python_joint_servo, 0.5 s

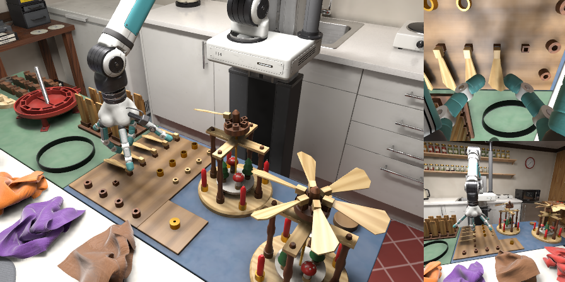R joints 5 40 93 0 47 50, 653 -45 954, -2 0 -100, 58 -81 -1, 158, tips 0 -124 123, 112 -36 129, 12 16 147, -72 99 125, -19 -6 146. Torso joints 753. Base. Camera 1142 616 1509, -66 -49 -57, -58 81 -2
arm.servo_j([0.081, 0.696, 1.631, 0.003, 0.818, 0.864])
arm.gripper.move(0.158)
arm.move_thumb(0.000, -0.124, 0.123)
arm.move_index(0.112, -0.036, 0.129)
arm.move_middle(0.012, 0.016, 0.147)
arm.move_ring(-0.072, 0.099, 0.125)
arm.move_little(-0.019, -0.006, 0.146)
torso.move(0.753)
base.move(0.000, 0.000, 0.000)

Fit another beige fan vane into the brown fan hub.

arm.servo_j([0.090, 0.781, 1.627, 0.003, 0.717, 0.848])
arm.move_thumb(0.000, -0.125, 0.123)
arm.move_index(0.112, -0.036, 0.130)
arm.move_ring(-0.073, 0.099, 0.125)
